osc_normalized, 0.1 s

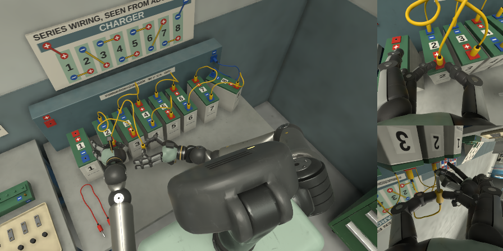R 575 -19 945, 63 78 0, -78 63 -1, 9, tips 0 -16 128, 23 78 145, 0 11 130, -23 78 145. L 650 78 939, 84 -20 -51, -29 -95 -11, 16, tips 0 18 144, 23 -78 145, 0 -15 146, -23 -78 145. Base. Camera 7 129 1918, 48 -31 -82, -52 -86 2

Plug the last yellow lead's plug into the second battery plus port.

[0.000, 0.000, 0.000, 0.000, 0.000, 0.000, 1.00, 0.000, 0.000, 0.000, 0.000, 0.000, 0.000, 0.000, 0.000, 0.000, 0.000, 0.000, 0.000, 0.002, 0.001, -0.001, 0.000, 0.000, 0.000, 0.58, 0.000, 0.000, 0.000, 0.000, -0.027, -0.018, 0.000, 0.000, 0.000, 0.000, -0.012, -0.008, 0.000, 0.000, 0.000]
